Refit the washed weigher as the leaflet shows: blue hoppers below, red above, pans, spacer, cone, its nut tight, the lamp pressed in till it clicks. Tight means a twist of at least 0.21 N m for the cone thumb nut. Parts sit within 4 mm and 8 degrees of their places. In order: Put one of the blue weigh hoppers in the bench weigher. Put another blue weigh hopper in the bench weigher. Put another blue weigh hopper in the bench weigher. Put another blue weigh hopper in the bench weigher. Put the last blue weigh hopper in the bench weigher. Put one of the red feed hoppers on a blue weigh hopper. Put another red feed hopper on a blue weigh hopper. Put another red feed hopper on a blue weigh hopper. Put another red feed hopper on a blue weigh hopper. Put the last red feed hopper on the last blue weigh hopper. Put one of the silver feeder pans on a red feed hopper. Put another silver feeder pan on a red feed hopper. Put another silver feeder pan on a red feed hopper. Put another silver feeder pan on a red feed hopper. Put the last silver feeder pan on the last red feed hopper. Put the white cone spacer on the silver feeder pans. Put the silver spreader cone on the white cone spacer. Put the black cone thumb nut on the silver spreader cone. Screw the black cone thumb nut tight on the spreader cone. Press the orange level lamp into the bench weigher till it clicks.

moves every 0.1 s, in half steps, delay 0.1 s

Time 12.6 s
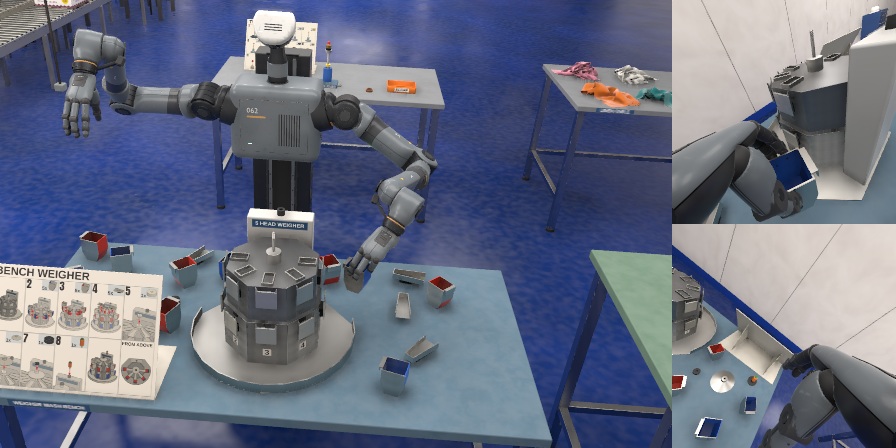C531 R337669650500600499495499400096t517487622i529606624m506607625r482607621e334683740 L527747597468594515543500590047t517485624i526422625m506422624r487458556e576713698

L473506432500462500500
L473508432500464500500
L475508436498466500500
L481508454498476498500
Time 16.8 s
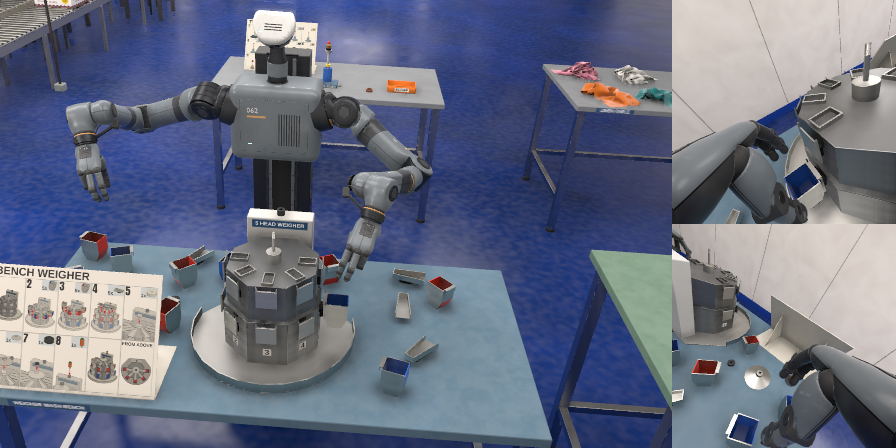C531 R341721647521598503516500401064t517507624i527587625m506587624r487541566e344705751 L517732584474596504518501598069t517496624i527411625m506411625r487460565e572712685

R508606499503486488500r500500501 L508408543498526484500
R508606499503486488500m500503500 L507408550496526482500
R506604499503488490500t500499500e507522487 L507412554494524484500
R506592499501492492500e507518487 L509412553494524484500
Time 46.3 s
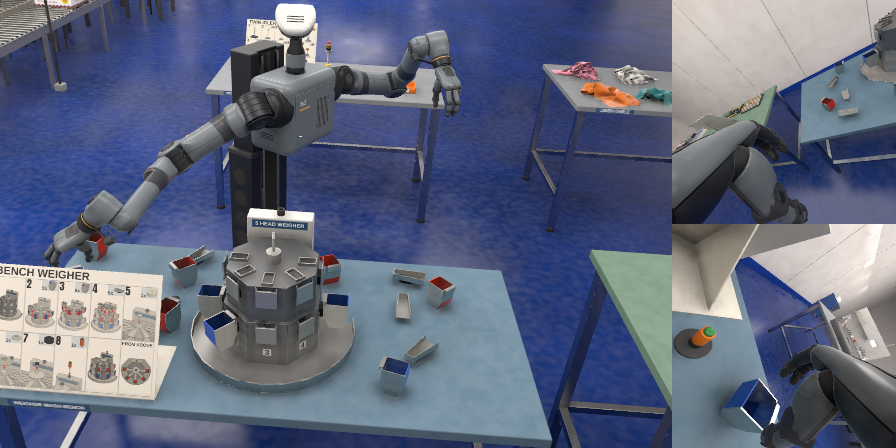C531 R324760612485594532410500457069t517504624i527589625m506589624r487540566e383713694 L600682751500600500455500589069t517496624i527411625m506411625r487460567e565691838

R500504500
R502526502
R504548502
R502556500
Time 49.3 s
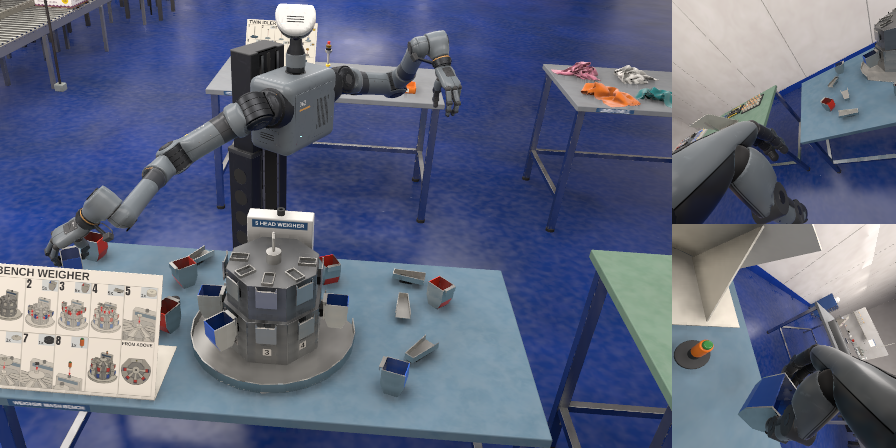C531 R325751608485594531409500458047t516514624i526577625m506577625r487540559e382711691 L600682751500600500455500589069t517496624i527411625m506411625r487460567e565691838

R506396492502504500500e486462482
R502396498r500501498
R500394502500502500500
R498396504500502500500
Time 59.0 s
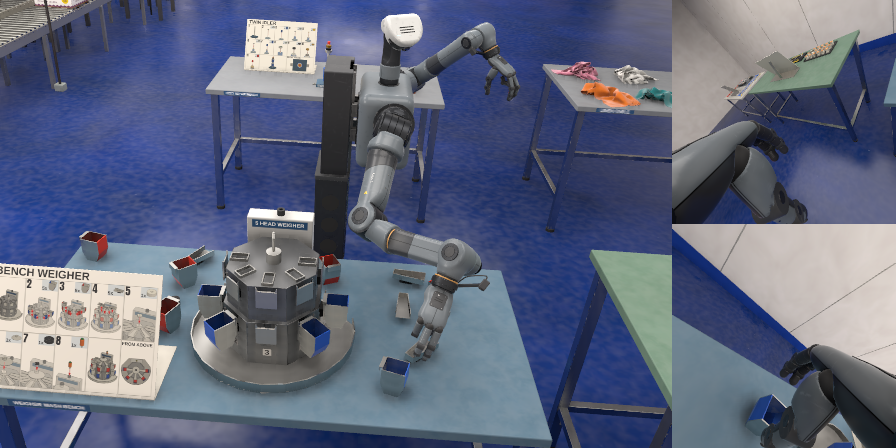C531 R569751531480598507466500406069t517503624i527590625m506589625r487540567e533723623 L658682797500600500416500554069t517496624i527411625m506411625r487460567e584691854

R535510493498500499500
R510502499
hold
hold
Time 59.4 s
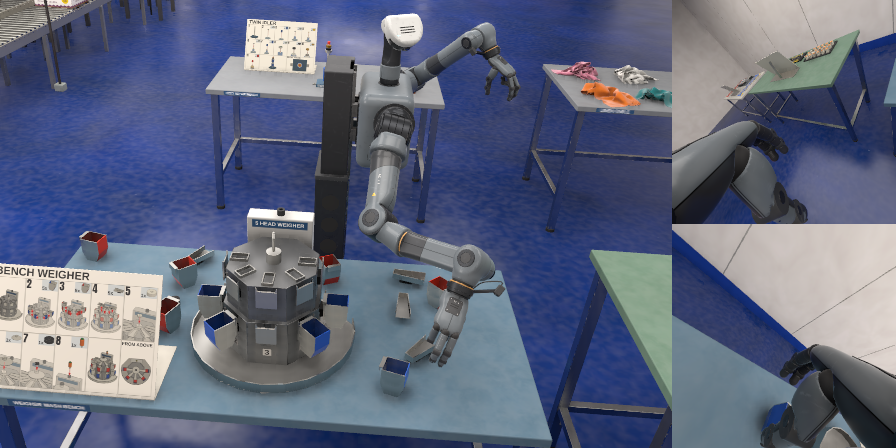C531 R576753529481598506466499406069t517503624i527590625m506589625r487540567e540723621 L658682797500600500416500554069t517496624i527411625m506411625r487460567e584691854

hold
hold
B496500500
B483500500
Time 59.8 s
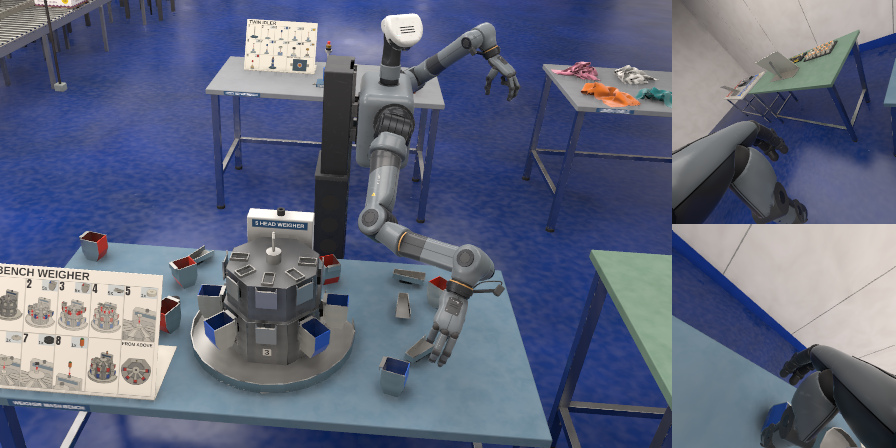C531 R575753529481598506466499406069t517503624i527590625m506589625r487540567e539723621 L658682796500600500416500554069t517496624i527411625m506411625r487460567e584691854

B467500501
B455500502
B453500503
B458500503
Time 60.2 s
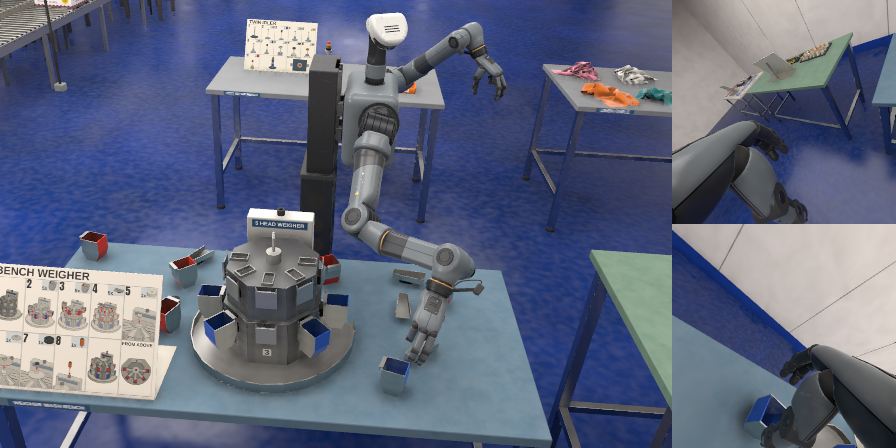C531 R560753530481598506466499406069t517503624i527590625m506589625r487540567e527723622 L643682797500600500416500554069t517496624i527411625m506411625r487460567e572691854

B471500502
B488500501
hold
hold
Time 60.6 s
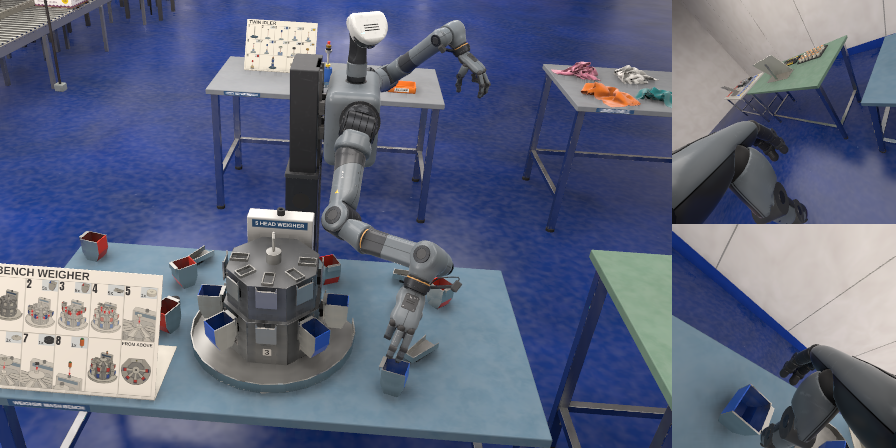C531 R550753531481598506466500406069t517503624i527590625m506589625r487540567e515723623 L632682799501600500416501554069t517496624i527411625m506411625r487460567e559691855

hold
hold
hold
hold
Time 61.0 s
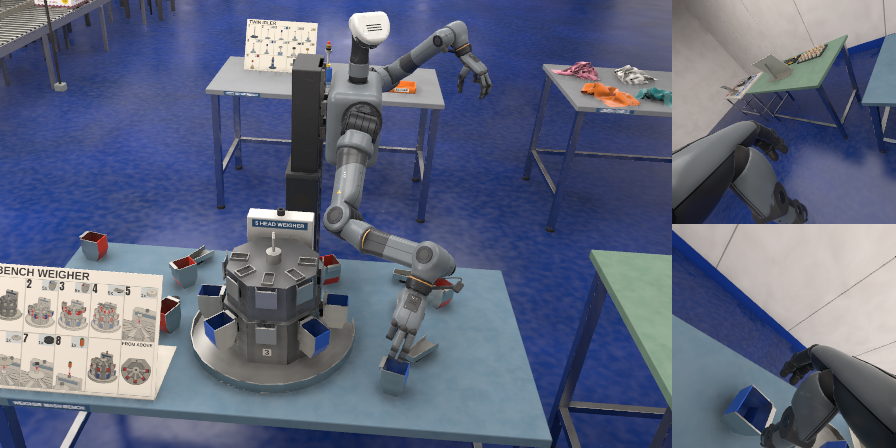C531 R552753531481598506466499406069t517503624i527590625m506589625r487540567e515723623 L633682799500600500416500554069t517496624i527411625m506411625r487460567e559691855

hold
hold
hold
R499548502
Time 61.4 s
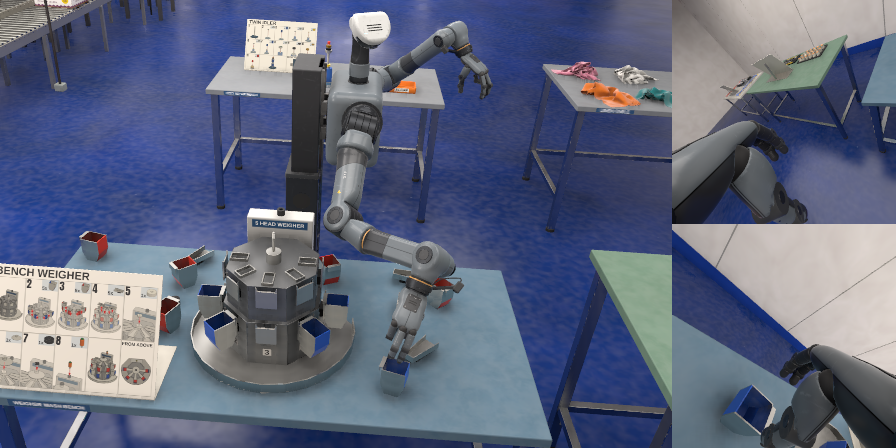C531 R551753531481598506466499406069t517503624i527590625m506589625r487540567e515723623 L634682798500600500416500554069t517496624i527411625m506411625r487460567e559691855

R500592500501500498500
R500594500
R502566501
R501540503
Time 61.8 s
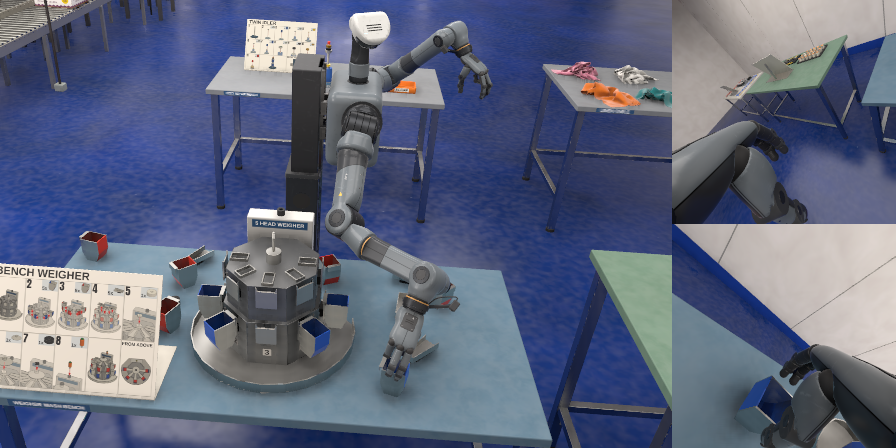C531 R551769531481598507466500406069t517503624i527590625m506589625r487540567e516726625 L634682798500600500416500554069t517496624i527411625m506411625r487460567e559691855

R499520502
R500506500
hold
hold
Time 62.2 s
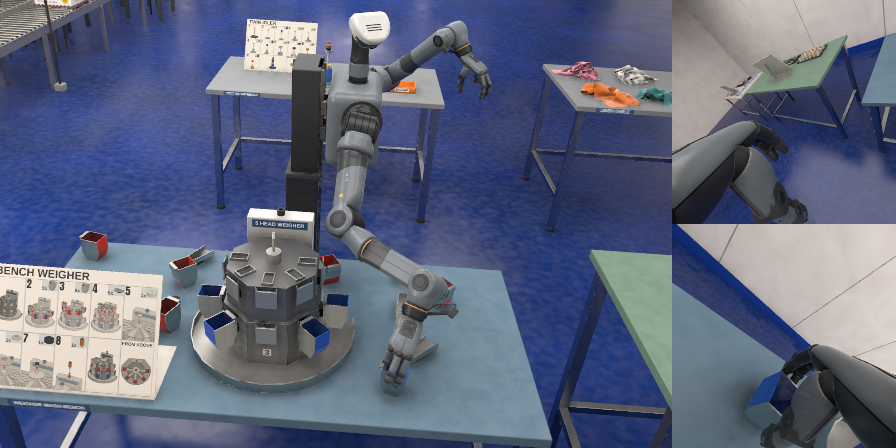C531 R551773531482598507466500406069t517503624i527590625m506589625r487540567e517727626 L634682798500600500416500554069t517496624i527411625m506411625r487460567e559691855

hold
Rt500503500i500498500m500497500
Rt500508500i499493500m500492500
Rt500512500i499489500m500488500
Rt500512500i499489500m500488500
Rt500511500i499489500m500489500
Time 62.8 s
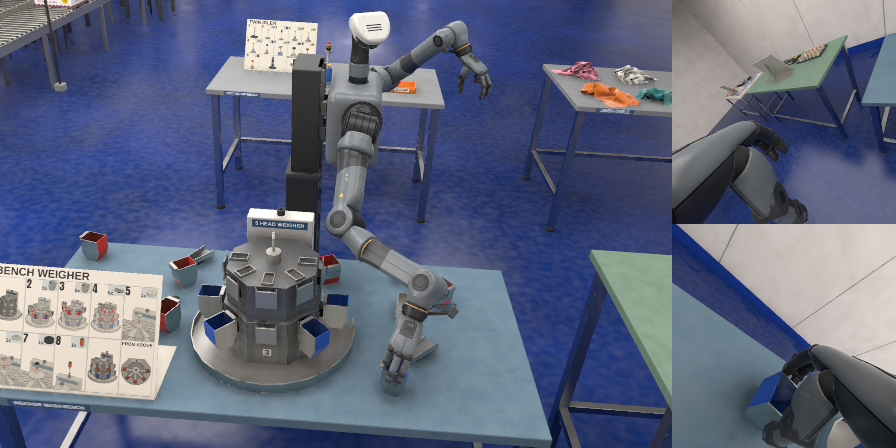C531 R551773531482598507466500406061t517508624i527586625m506584625r487540567e517727626 L634682798500600500416500554069t517496624i527411625m506411625r487460567e559691855

Rt500499500i500500499m500499500
Rt500507499i500498499m500497498r500500499
Rt501515498i500495499m500494498r500500497
R500498500t501520497i499492499m500491497
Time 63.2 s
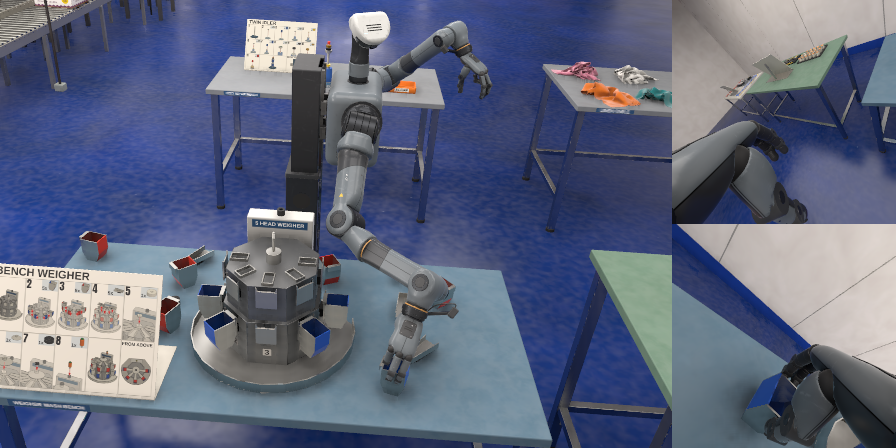C531 R551773531482598507466500406049t517513624i526579624m506578625r487540566e517727626 L634682798500600500416500554069t517496624i527411625m506411625r487460567e559691855

R500484500r500500497
R501466498t501520497i499489499m500488498r500500497
R514440492r500500497
R528418484r500500497
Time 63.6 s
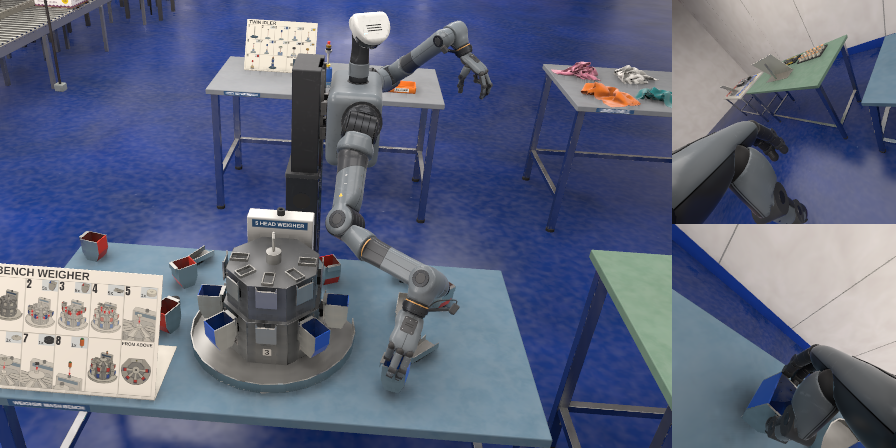C531 R552770531482598507466500406047t517515623i526578624m506578625r487540563e517727626 L634682798500600500416500554069t517496624i527411625m506411625r487460567e559691855

R536404480m500489497r500500497e526462464
R535398477
R532396478r500501498
R528394477
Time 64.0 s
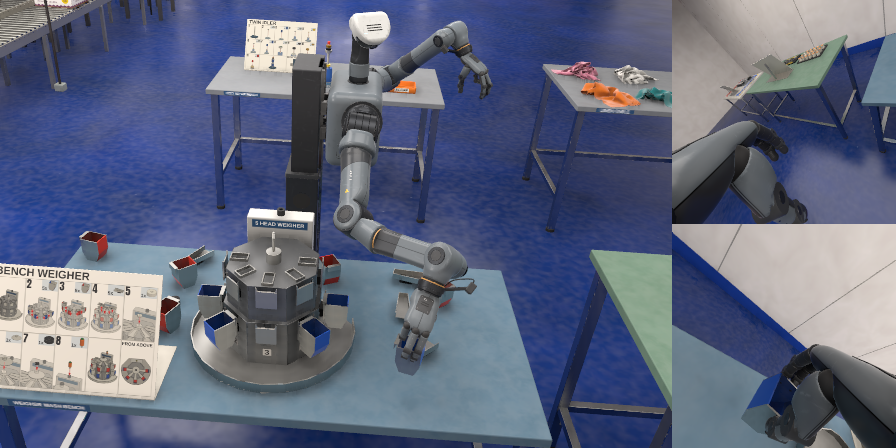C531 R559748526482598507466500406047t517514624i526577625m506577625r487540559e522720619 L634682798500600500416500554069t517496624i527411625m506411625r487460567e559691855

R523394477
R519394476t502521497r500501499
R512394477
R504390474
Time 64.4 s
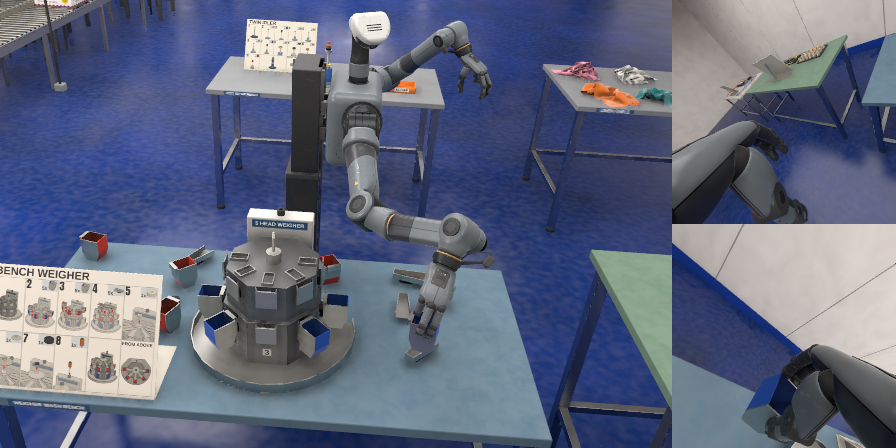C531 R564725521482598507466500406047t517514624i526577625m506577625r487542558e530708612 L634682798500600500416500554069t517496624i527411625m506411625r487460567e559691855

R490392475r500501499
R475398475e505430480
R455406477
R434414478
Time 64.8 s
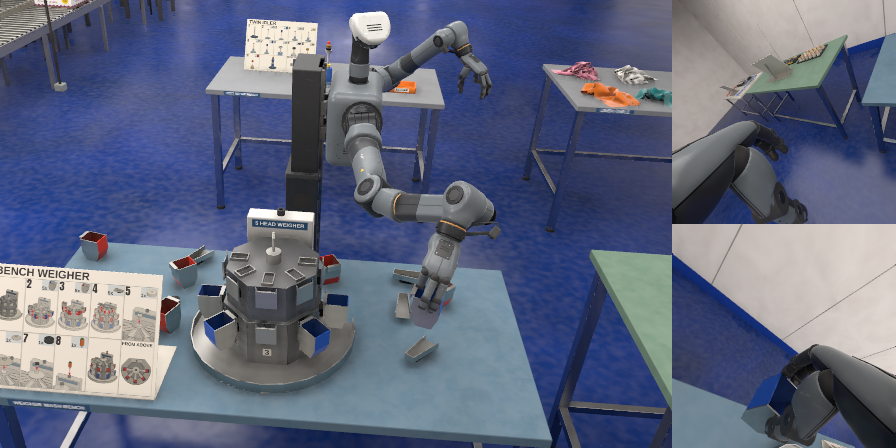C531 R560703516482598507466500406047t517514624i526577625m506577625r486543557e535694607 L634682798500600500416500554069t517496624i527411625m506411625r487460567e559691855

R420426482
R413434485
R406444489
R401452494499502502500
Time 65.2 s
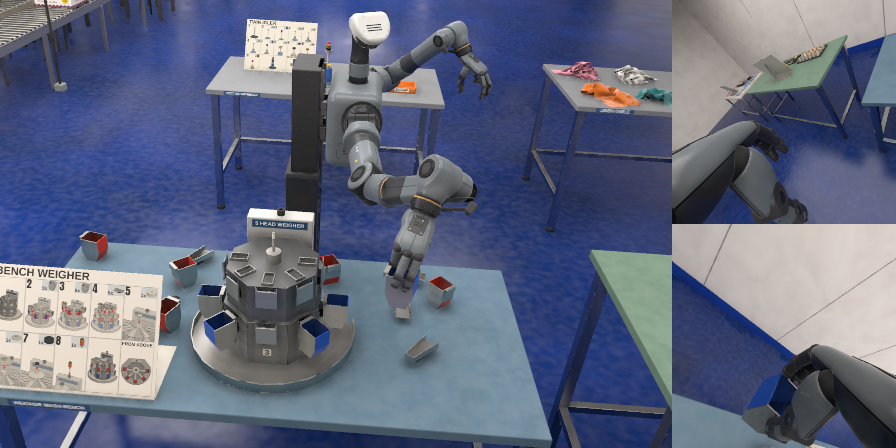C531 R543688512482598507466501406047t517514624i526577625m506577625r486543557e530684605 L634682798500600500416500554069t517496624i527411625m506411625r487460567e559691855

R397462500499508502500
R394474506499516502500
R395498511499526502500
R399522516501534503500
